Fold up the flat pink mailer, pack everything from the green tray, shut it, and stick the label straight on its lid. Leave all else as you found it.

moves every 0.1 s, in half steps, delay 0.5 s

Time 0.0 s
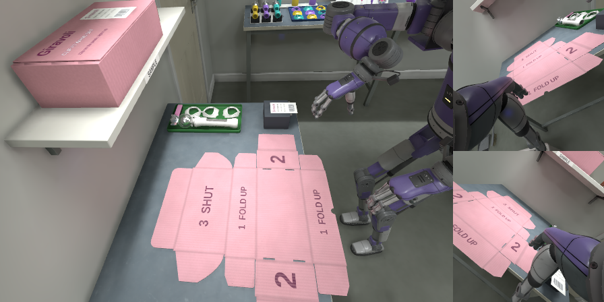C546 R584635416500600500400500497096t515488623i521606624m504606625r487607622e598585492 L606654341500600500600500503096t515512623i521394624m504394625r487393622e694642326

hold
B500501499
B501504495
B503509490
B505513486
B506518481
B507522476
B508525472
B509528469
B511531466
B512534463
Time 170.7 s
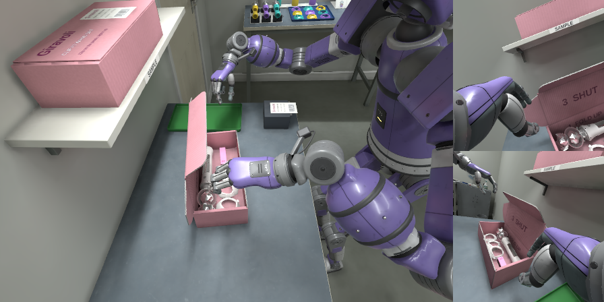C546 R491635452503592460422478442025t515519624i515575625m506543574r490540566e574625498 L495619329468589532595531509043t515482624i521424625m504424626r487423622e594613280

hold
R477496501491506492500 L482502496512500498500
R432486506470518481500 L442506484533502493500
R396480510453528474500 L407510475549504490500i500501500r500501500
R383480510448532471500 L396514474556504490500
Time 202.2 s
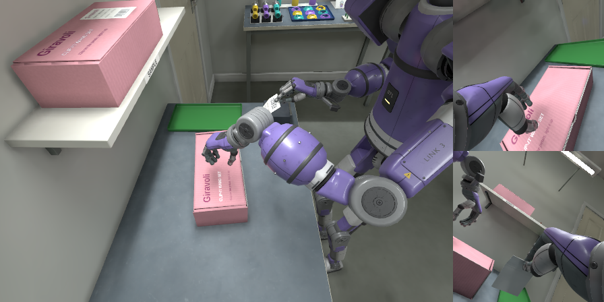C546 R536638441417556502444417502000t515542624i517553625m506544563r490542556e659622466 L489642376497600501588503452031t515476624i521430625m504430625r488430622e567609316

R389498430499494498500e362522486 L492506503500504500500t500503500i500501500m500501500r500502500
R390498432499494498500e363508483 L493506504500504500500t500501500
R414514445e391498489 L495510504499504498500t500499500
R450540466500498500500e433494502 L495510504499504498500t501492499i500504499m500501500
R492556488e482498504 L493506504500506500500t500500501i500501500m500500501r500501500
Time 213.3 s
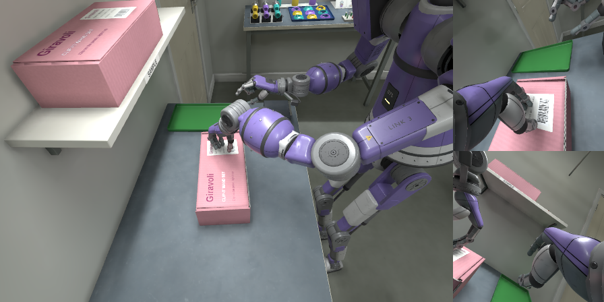C546 R509640454421561503439421502029t515516625i515578625m507543574r490540566e630627484 L489659406506600494565492425027t515474624i521432626m504433625r488432622e554603339

L504518494i500497501m500496501
Li500496501
L504514494m500496501
L504498494i500495501m500496501
L498482494m500496502
L468480498i500497501
L441488499i500501500m500501500
L452506502i500502500m500502499
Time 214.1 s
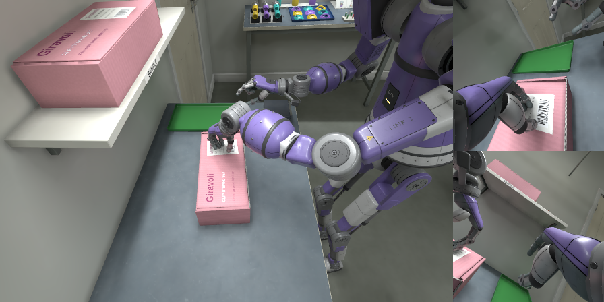C546 R509641454421562503438421502029t515516625i515578625m507543574r490540566e630627484 L489660407505600495565493424025t515474624i521434625m504434624r488432622e555603339

L481518500i500503499m500503499
L497524499
L501524497m500501500
hold
L503518497i500499501
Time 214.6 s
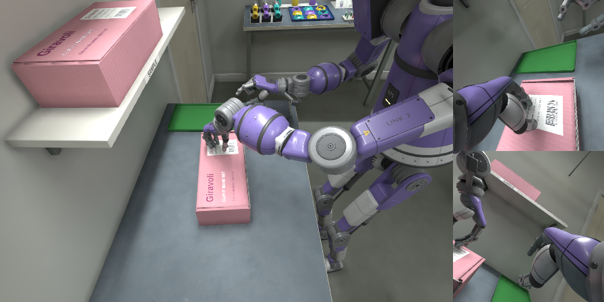C546 R509640454421561503439421502029t515516625i515578625m507543574r490540566e630627484 L482657406506600494565491425029t515474624i521430626m504430626r488432622e551598345

Li500498501m500498501
Lm500497501
Li500496502m500496502
hold
L504514494i501495502m500495502
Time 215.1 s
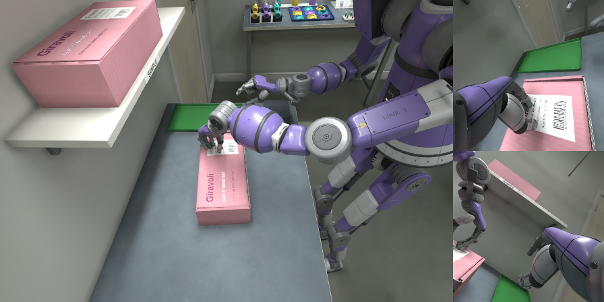C546 R509640454421561503439421502029t515516625i515578625m507543574r490540566e630627484 L480659406505600495565493424025t515474624i521434624m504434624r488432622e552599347

L504494494
L504470494i501494501m500495501
L503446490498498501500m500497501
L507434477501496502500t500502500i500499499m500499499r500498500e496480451
L519452439503486503500t500503500r500497500e512496411
L530470401504478507500
L537480378505474509500t500504500i499498500m500498500r500496500
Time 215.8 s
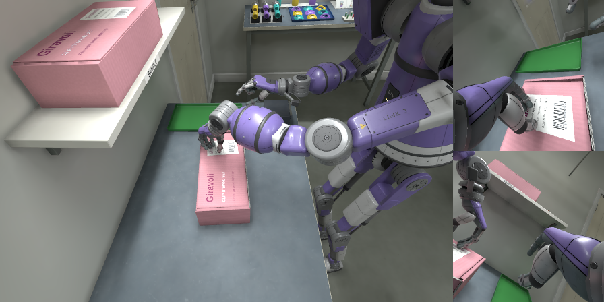C546 R509641454421562503438421502029t515516625i515578625m507543574r490540566e630627484 L481658406506600494565492425029t515474624i521431626m504430626r488432622e551599345

L536478376508472510500
L534478376507472508500t500505500i500496500m500496500r500495500
L535478378507474508500t500502500i500498500m500498500r500498500
L533478379507474508500t500505500i500495500m500495500r500496500
L532480377505472509500t500502500i500498500m500498500r500499500e578480412
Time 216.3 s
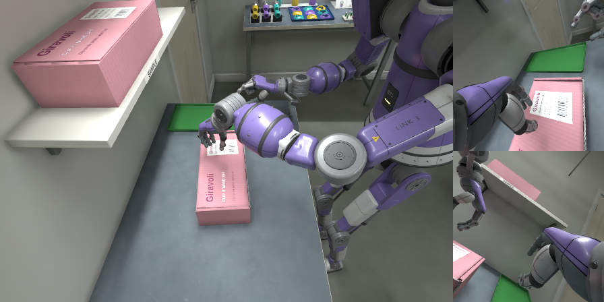C546 R509641454421561503439421502029t515516625i515578625m507543574r490540566e630627485 L485646391501600496574496432033t515477624i522429625m504429625r488429622e557599322

L530478378505472509500t501506500i500494500m500495500r500495500e579470420
L529478380505474509500t501502500i500498500m500498500r500498500e581466428
L528476376505474509500t500506500i500494500m500494500r500494500
L528480383505476509500t500504500
L518486424504484505500
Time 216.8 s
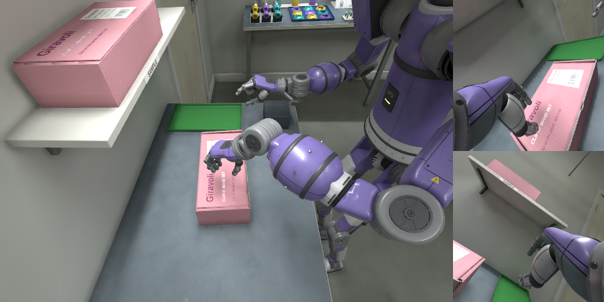C546 R509640454421561503439421502029t515516625i515578625m507543574r490540566e630627485 L493640359492600502588508453043t514482624i521424625m504424625r488424622e576598295

L507496472
hold
L497502503500500500500
hold
hold
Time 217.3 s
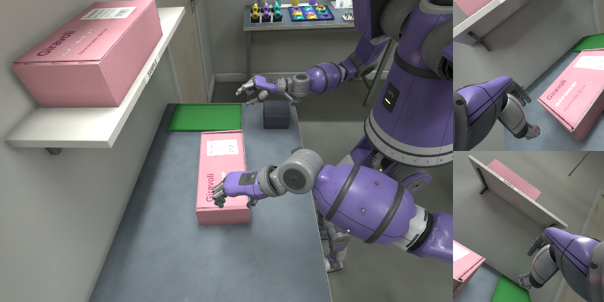C546 R509640454421561503439421502029t515516625i515578625m507543574r490540566e630627484 L500634328483598504595517474056t515488624i521418626m504418625r488417622e595589280

hold
hold
hold
hold
hold
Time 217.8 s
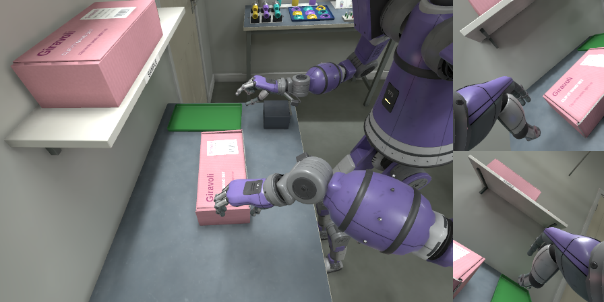C546 R509641454421562503439421502029t515516625i515578625m507543574r490540566e630627484 L500633327483598504595518476057t515489624i521417625m504417625r488417622e595589280

hold
hold
hold
hold
hold
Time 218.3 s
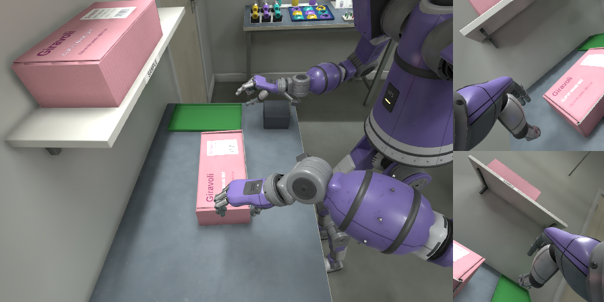C546 R509641454421562503439421502029t515516625i515578625m507543574r490540566e630627484 L500633328483598504595518476057t515489624i521417625m504417625r488417622e595589280

hold
hold
hold
hold
hold
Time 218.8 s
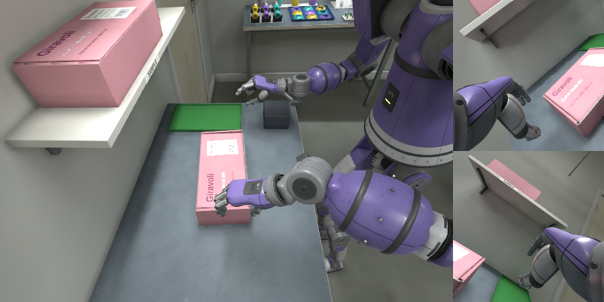C546 R509641454421562503439421502029t515516625i515578625m507543574r490540566e630627484 L500633328483598504595518476057t515489624i521417625m504417625r488417622e595589280

done
